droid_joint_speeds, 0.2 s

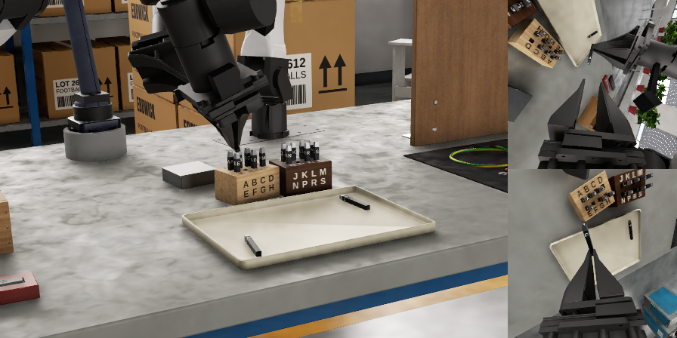R joints 30 48 44 76 70 42, 429 15 103, -1 38 -92, 18 91 37, 5. L joints 63 -10 133 8 118 -85, 333 31 149, 72 -38 -58, 35 -52 78, 25. Camera 1297 -476 330, -83 50 -26, 52 85 -3

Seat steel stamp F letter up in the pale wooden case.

[-0.04, -0.16, 0.18, -0.05, -0.44, 0.15, 1.00, 0.00, 0.00, 0.00, 0.00, 0.00, 0.00, 0.67]
